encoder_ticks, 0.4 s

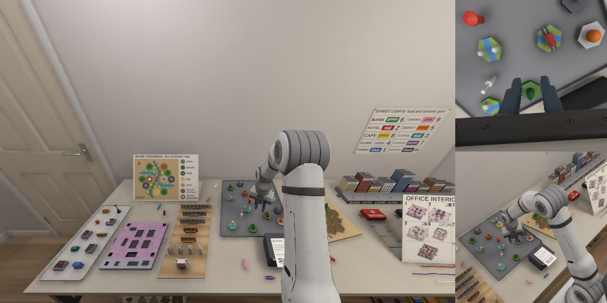R joints 2 33 109 -1 38 26, 566 -19 109, 0 -1 -100, -46 -89 0, 27. Torso joints 493. Base. Camera 14 151 770, 87 0 -50, 0 -100 0
2070,2418,3292,2041,2479,2346,27,493,0,0,2048

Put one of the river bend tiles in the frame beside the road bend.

1945,2426,3319,2044,2448,2310,27,493,0,0,2048
